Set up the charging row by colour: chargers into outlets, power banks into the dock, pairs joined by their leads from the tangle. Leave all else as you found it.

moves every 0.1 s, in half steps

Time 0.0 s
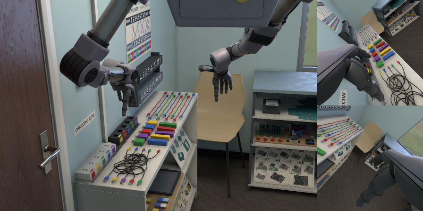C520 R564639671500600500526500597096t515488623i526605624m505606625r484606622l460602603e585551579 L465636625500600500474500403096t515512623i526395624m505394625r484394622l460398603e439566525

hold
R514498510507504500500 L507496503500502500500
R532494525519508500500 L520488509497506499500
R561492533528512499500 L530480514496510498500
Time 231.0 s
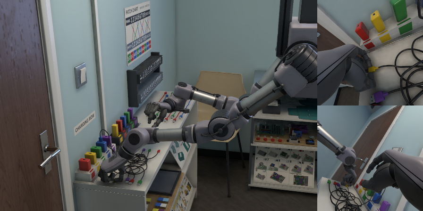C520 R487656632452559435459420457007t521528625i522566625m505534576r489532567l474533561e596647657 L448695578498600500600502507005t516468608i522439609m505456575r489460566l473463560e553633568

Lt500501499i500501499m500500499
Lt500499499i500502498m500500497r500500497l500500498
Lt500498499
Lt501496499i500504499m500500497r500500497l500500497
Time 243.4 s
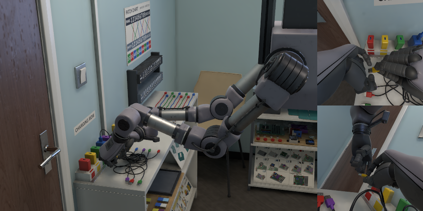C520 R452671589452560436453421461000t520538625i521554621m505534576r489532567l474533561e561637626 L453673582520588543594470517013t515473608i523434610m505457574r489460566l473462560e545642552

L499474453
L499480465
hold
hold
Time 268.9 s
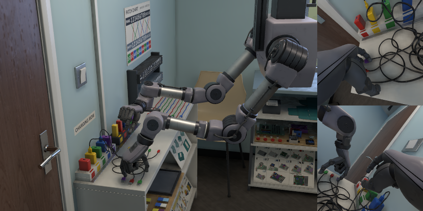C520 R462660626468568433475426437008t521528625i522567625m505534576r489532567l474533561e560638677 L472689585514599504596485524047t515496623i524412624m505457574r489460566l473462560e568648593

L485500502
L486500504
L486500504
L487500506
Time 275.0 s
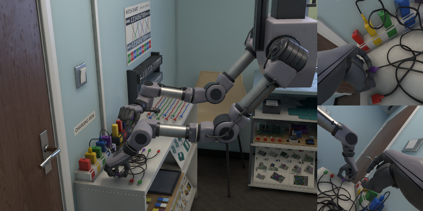C520 R462660626468568433475426437008t521528625i522567625m505534576r489532567l474533561e560638677 L453691581498600502600502493003t515467608i522442610m505456564r488459557l473461552e558643584

L502466529515488493500r500499499l500499499
L506470543522482491500r500499499
L509474551526478488500
L508476554528478487500
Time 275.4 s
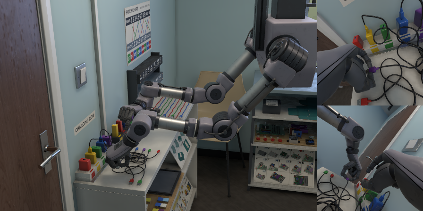C520 R462660627468568433475426437008t521528625i522567625m505534576r489532567l474533561e560638677 L455685591504598518600495506004t515467608i522442610m505455563r488457556l472460551e558642588

L508474554528478487500
L510474553526478486500
L511474552525478484500
L510474553525476484500
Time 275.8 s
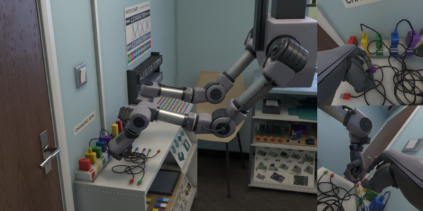C520 R462659626468568433475426437008t521528625i522567625m505534576r489532567l474533561e560638677 L457679603509592538596482521004t515467608i522442610m505455563r488457556l472460551e557641592

L510474550525476484500
L512474549524478482500
L510476543521480484500
L509480537518484487500
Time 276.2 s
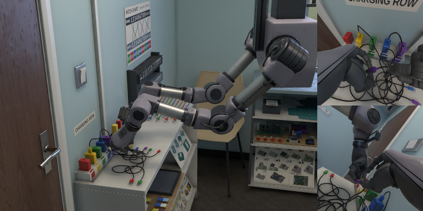C520 R462659626468568433475426437008t521528625i522567625m505534576r489532567l474533561e560638677 L459673613511583554589468531004t515467608i522442610m505455563r488457556l472460551e556640597

L506488520509490492500
hold
hold
hold
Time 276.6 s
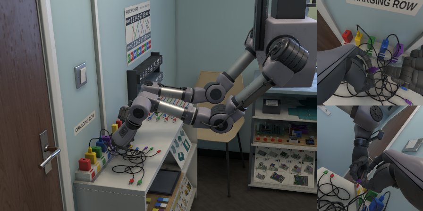C520 R462659626468568433475426437008t521528625i522567625m505534576r489532567l474533561e560638677 L460672615512582556587464533004t515467608i522442610m505455563r488457556l472460551e556639598

hold
hold
hold
R487506494501502502500 L488498503504502500500
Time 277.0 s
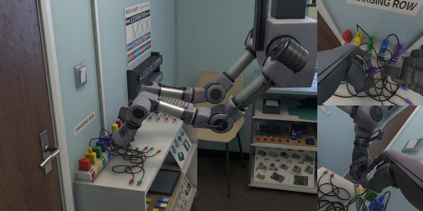C520 R461660626468568433475426437008t521528625i522567625m505534576r489532567l474533561e560638677 L460672615512582557587464533004t515467608i522442610m505455563r488457556l472460551e556639598

R474512488501504506500 L477498505507504500500
R466514484503504508500 L470498505507504500500
R469516484503504508500 L473498503506502501500
R477520482 L485500502
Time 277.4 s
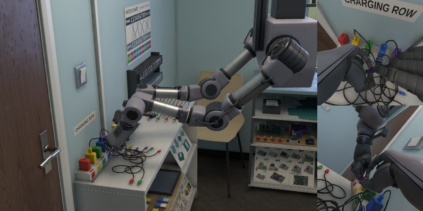C520 R455662624464567435477426437008t521528625i522567625m505534576r489532567l474533561e555633677 L454672616513579560588463529004t515467608i522442610m505455563r488457556l472460551e552635596

R482524478
R487522480
R490516485
R496508493
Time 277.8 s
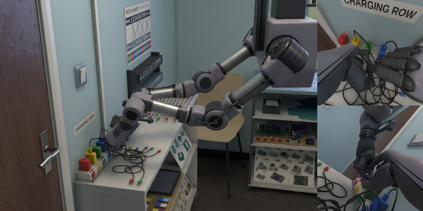C520 R453667619463567435477426437008t521528625i522567625m505534576r489532567l474533561e548624677 L454672616513579560588463529003t515467608i522442610m505455563r488457556l472460551e551635596

hold
hold
hold
Rt500515499i499485498
Ri498477491
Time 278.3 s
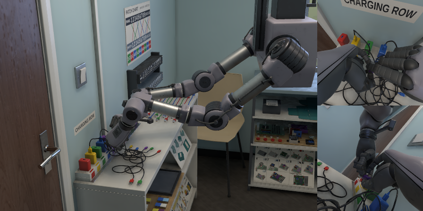C520 R452667619463567436477426437003t521531625i522563625m505534576r489532567l474533561e547623677 L454672616513579560588463529003t515467608i522442610m505455563r488457556l472460551e551635596

Ri498478491
Rt501512498i499484491
Rt502519495i498479487
Rt502525491
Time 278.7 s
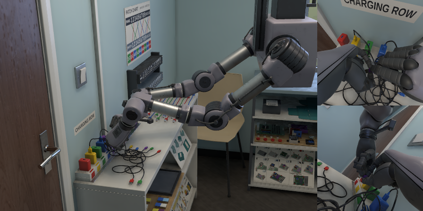C520 R452667619463567436477426437000t521535626i521552622m505534576r489532567l474533561e547623677 L454672617513579560588463529003t515467608i522442610m505455563r488457556l472460551e551635596

Rt503531486
Rt503534483
Rt503536481
hold
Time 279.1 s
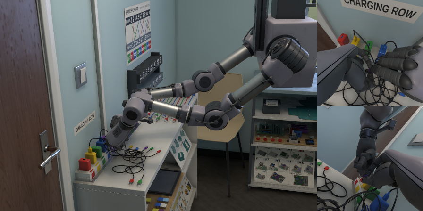C520 R452667619463567436477426437000t521537625i521553621m505534576r489532567l474533561e547623677 L454672617513579560588463529003t515467608i522442610m505455563r488457556l472460551e551635596

hold
hold
hold
R498496501
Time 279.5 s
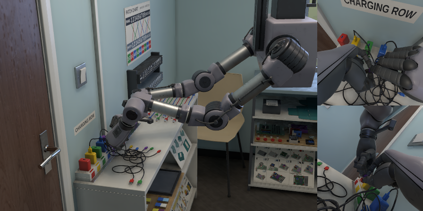C520 R452667619463567436477426437000t520538625i521553622m505534576r489532567l474533561e547623677 L454672616513579560588463529003t515467608i522442610m505455563r488457556l472460551e551635596

hold
hold
R500498500
hold
Lt501495498i499505497
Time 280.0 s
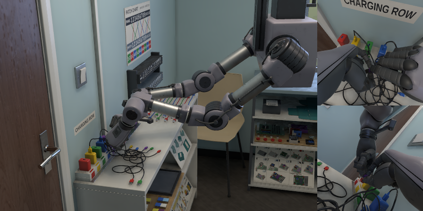C520 R452667619463567436477426437000t520538625i521553622m505534577r489532567l474533561e547623677 L454672616513579560588463529003t515467608i522442610m505455563r488457556l472460551e551635596

Lt501498499i500502499
Lt500501500i500499500
hold
Lt500501500i500499500
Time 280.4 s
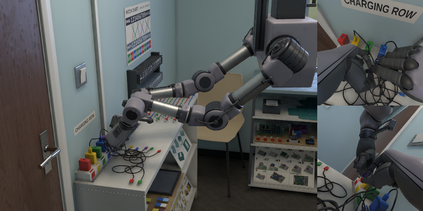C520 R452667619463567436477426437000t520538625i521554622m505534576r489532567l474533561e547623677 L454672616513579560588463529006t515469608i522441610m505455563r488457556l472460551e551635596

Li500499500
Lt500503500i500497500
Lt500506500i501492500m500501503r500501503l500501502
Lt500505500i501494500m500500506r500502506l500501504
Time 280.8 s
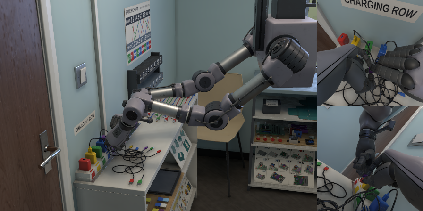C520 R452667619463567435477426437000t520538625i521554622m505534576r489532567l474533561e547623677 L454672616513579560588463529010t515472608i522437610m505456564r488458556l472460552e551635596

Lt500501500m500500506r500503506l500501504
Lm500500506r500501506l500501505
Lm500501505r500500504l500501504
Li500501500r500500503l500501503
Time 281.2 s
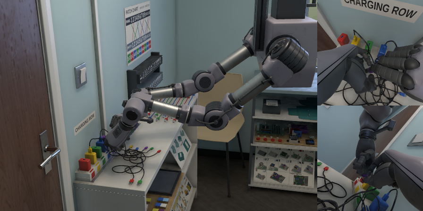C520 R452667619463567435477426437000t520538625i521554622m505534576r489532567l474533561e547623677 L454672616513579560588463529013t515473608i523434610m505456571r489460563l473462557e551635596

L501498494m500500502
L503498489r500500501l500500501
L504498481
L508494471
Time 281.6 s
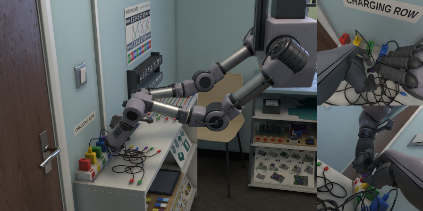C520 R452667619463567435477426437000t520538625i521554622m505534576r489532567l474533561e547623677 L454671614513579560588463529012t515473608i523435610m505456574r489460566l473462559e551636595

L508488457
L509484450
L505488464
hold
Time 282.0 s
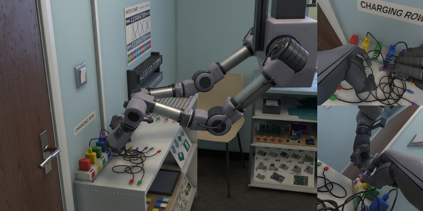C520 R452667619463567435477426437000t520538625i521554622m505534576r489532567l474533561e547623677 L456669606513579560588463529012t515473608i523435610m505456574r489460566l473462559e552638589

L500500500
hold
hold
B500501500
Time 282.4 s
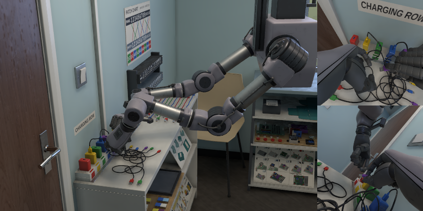C520 R452667619463567435477426437000t520538625i521554622m505534576r489532567l474533561e547623677 L456669606513579560588463529012t515473608i523435610m505456574r489460566l473462559e552638589

B502509500
B505522500
L499498494 B508537499
B511549499
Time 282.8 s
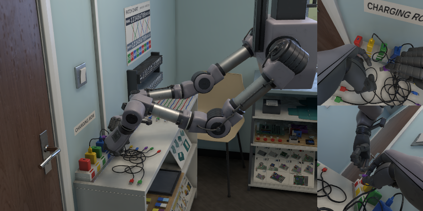C520 R450667612463567436477426437000t520538625i521554622m505534576r489532567l474533561e545623669 L454669599513579560588463529012t515473608i523435610m505456574r489460566l473462559e550638581

B513556499
B513558500
B511553500
B509543499
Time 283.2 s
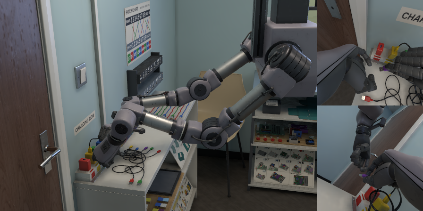C520 R443667588463567435477426437000t520538625i521554622m505534576r489532567l474533561e539623646 L447669574513579560588463529012t515473608i523435610m505456574r489460566l473462559e543638558

B507530499
B503514500
hold
hold
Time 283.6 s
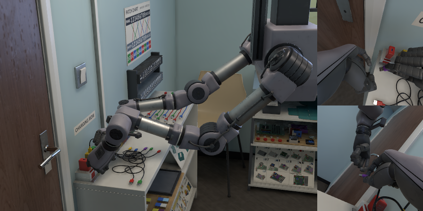C520 R441667580463567436477426437000t520538625i521554622m505534576r489532567l474533561e536623638 L445669567513579560588463529012t515473608i523435610m505456574r489460566l473462559e541638550

hold
hold
hold
hold
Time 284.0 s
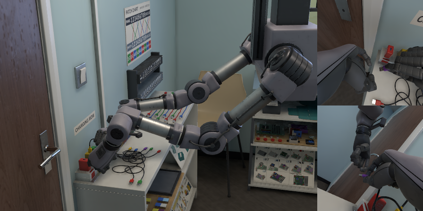C520 R441667581463567436477426437000t520538625i521554622m505534576r489532567l474533561e537623639 L445669568513579560588463529012t515473608i523435610m505456574r489460566l473462559e541638551

hold
hold
R508500509508496505500 L505504508503502498500
R517502523519490507500 L509510518504502495500
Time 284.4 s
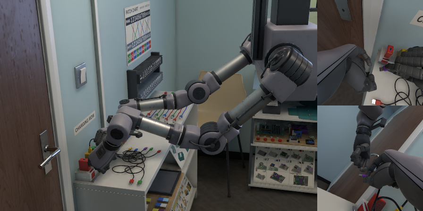C520 R441667582463568436478427435000t520538625i521554622m505534576r489532567l474533561e538625639 L445669568514578561588463528012t515473608i523435610m505456574r489460566l473462559e541638551

R526506538529490508500 L514514526505502492500
R530504552533492508500 L514514529506504491500
R534502566538498507500 L516514533509506492500
R533498576538504504500 L519516533509506492500
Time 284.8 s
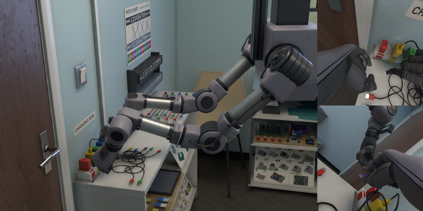C520 R447668593461578451486443419000t520538625i521554622m505534576r489532567l474533561e547635638 L448672574520574564587456524012t515473608i523435610m505456574r489460566l473462559e542638553

R532496581539508502500 L522518538510504489500
R527494585538512500500 L522518538510504489500
R520490584538516500500 L520518539510506489500
R513488584535518499500 L520518539510506489500
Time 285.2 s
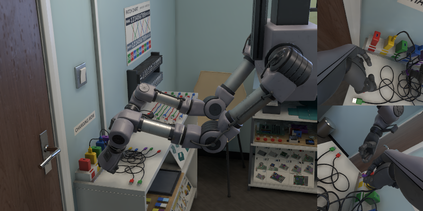C520 R453667611457588478479466408000t520538625i521554622m505534576r489532567l474533561e555642637 L453676582528568568584448518012t515473608i523435610m505456574r489460566l473462559e543638555

R501484584535518499500 L520516539510506489500
R486482582538516500500 L522516538510506489500
R462482571536512501500 L520516535508504490500
R440482562534508502500 L520516535508504490500
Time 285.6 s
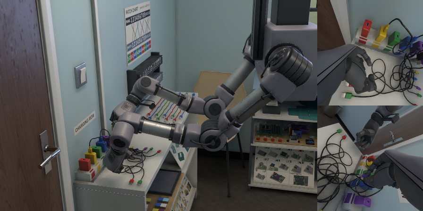C520 R452664627456590502469487406000t520538625i521554622m505534576r489532567l474533561e553641638 L458678590535561571581442511012t515473608i523435610m505456574r489460566l473462559e543638558

R431484553534504502500 L515512531508504490500
R433486547532500501500 L514512526506504491500
R451502531523500502500 L514510522506504494500
R471516521515500502500 L514508519504502495500
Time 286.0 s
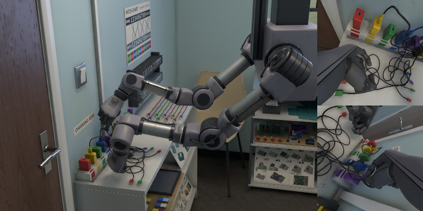C520 R437661640455586525467510406000t520538625i521554622m505534576r489532567l474533561e542630641 L461681597541555573577436505012t515473608i523435610m505456574r489460566l473462559e543637560

R491518508 L509504511502502496500
L503502505
hold
hold
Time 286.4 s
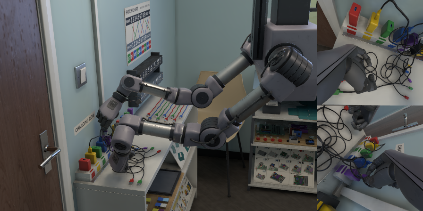C520 R436663641455585527467512407000t520538625i521554622m505534576r489532567l474533561e541629641 L463682598542553573576435504012t515473608i523435610m505456574r489460566l473462559e543637560

hold
hold
hold
R500502500
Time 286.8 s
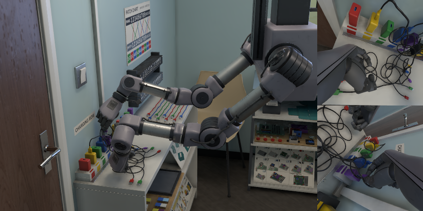C520 R436663641455585527467512407000t520538625i521554622m505534576r489532567l474533561e541630641 L463682598542553573576435504012t515473608i523435610m505456574r489460566l473462559e543637560

hold
hold
hold
hold
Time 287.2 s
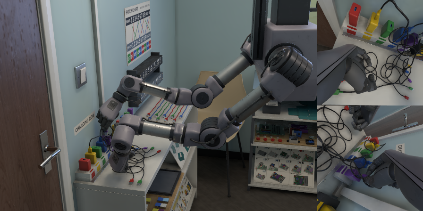C520 R436664641455585527467512406000t520538625i521554622m505534576r489532567l474533561e541630641 L463682598542553573576435504012t515473608i523435610m505456574r489460566l473462559e543637560

R498504501498504501500
R498510504497506502500
hold
hold
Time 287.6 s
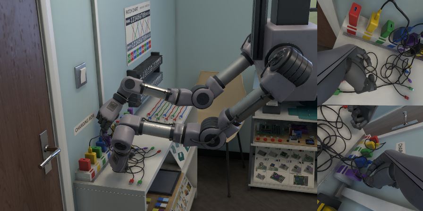C520 R436665641455585527464511407000t520538625i521554622m505534576r489532567l474533561e541630641 L463682598542553573576435504012t515473608i523435610m505456574r489460566l473462559e543637560

hold
hold
R501504497501500502500
R501506497504500502500
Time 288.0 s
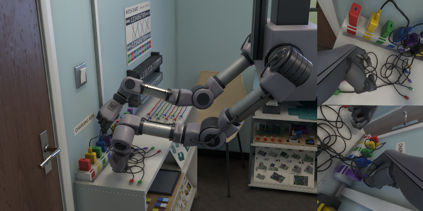C520 R436665641454585528464511407000t520538625i521554622m505534576r489532567l474533561e542631641 L463682598542553573576435504012t515473608i523435610m505456574r489460566l473462559e543637560

hold
R500504500
R500506500
R500508500498500501500
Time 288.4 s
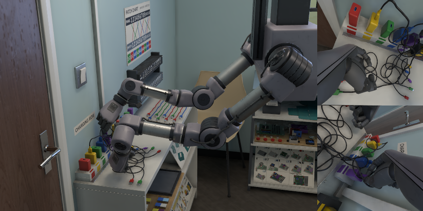C520 R436666641454584528464512407000t520538625i521554622m505534576r489532567l474533561e542631640 L463682598542553573576435504012t515473608i523435610m505456574r489460566l473462559e543637560

R500506500
R503508501497500499500
hold
hold
hold
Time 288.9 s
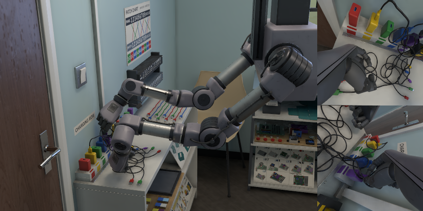C520 R436667641454584527464510407000t519538625i521554622m505534576r489532567l474533561e543631641 L462682598542553573576435504012t515473608i523435610m505456574r489460566l473462559e543637560

R503510501497500499500
R503516501496500500500
R504520502496500500500
R504520502496500500500
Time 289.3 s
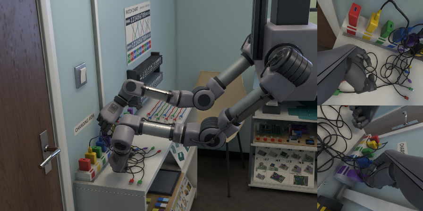C520 R436668641453585525464508407000t518538625i521554622m505534576r489532567l474533561e543632641 L462682598542553573576435504012t515473608i523435610m505456574r489460566l473462559e543637560

R506522501
R507526500
R507532500
R507534500
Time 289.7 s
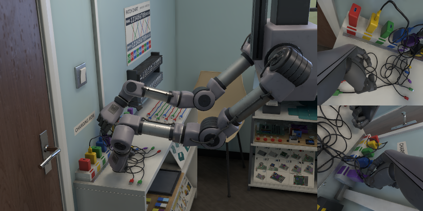C520 R435669641452584524463506407000t518538625i521553621m505534576r489532567l474533561e544633642 L462682598542553573576435504012t515473608i523435610m505456574r489460566l473462559e543637560

hold
R507526500
hold
hold
R504518500501500497500
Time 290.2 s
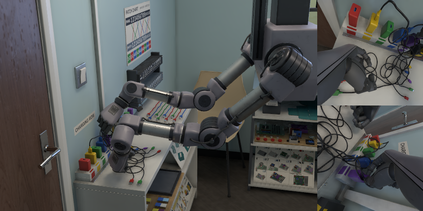C520 R436669641452584525463506407000t518538624i521554621m505534576r489532567l474533561e544633642 L462682598542553573576435504012t515473608i523435610m505456574r489460566l473462559e543637560

R503512501
R500504500500500500500
R500500500
R499496498
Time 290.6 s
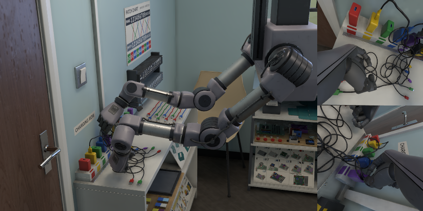C520 R436669641452584525463506407000t518538624i521554622m505534576r489532567l474533561e544633642 L463682598542553573576435504012t515473608i523435610m505456574r489460566l473462559e543637560

R497494499
hold
hold
hold
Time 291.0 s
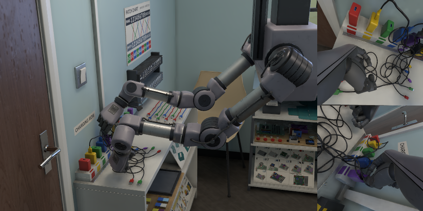C520 R436669641453584525463507407000t519538624i521554622m505534576r489532567l474533561e543633642 L463682598542553573576435504012t515473608i523435610m505456574r489460566l473462559e543637560

Rt505487500i501506500
Rt507479498i501511499
Rt509479497i501511499
Rt502487499i501515501
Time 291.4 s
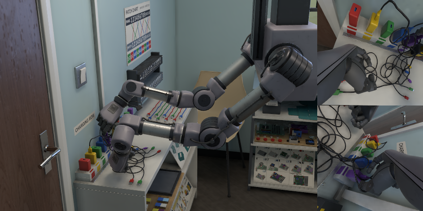C520 R435668641452584525463506407013t526521622i522564621m505534576r489532567l474533561e543632642 L462682598542553573576435504012t515473608i523435610m505456574r489460566l473462559e543637560

Rt497501501i500506503
Rt495507502i500499503
Rt496507502i500496502 L500500500
Ri500497501
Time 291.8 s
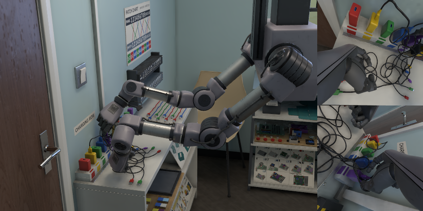C520 R435668641452584525463506407008t521527624i522567624m505534576r489532567l474533561e543632642 L463682598542553573576435504012t515473608i523435610m505456574r489460566l473462559e543637560

Ri500499501
hold
hold
hold
R506490499
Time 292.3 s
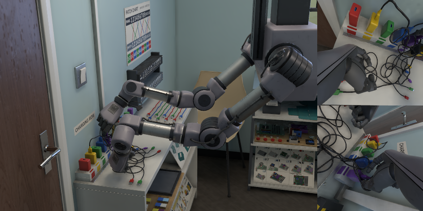C520 R436668641452584525463506407007t521528625i522566625m505534576r489532567l474533561e543632642 L463682598542553573576435504012t515473608i523435610m505456574r489460566l473462559e543637560

R513480494
R517470489
R521466489
R518466491
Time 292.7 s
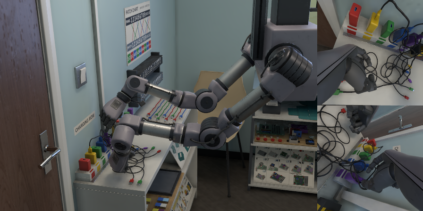C520 R439661639452584525463506407007t521528625i522566625m505534576r489532567l474533561e545634639 L463682598542553573576435504012t515473608i523435610m505456574r489460566l473462559e543637560

R515472493
R508486495
R503494498
hold
hold
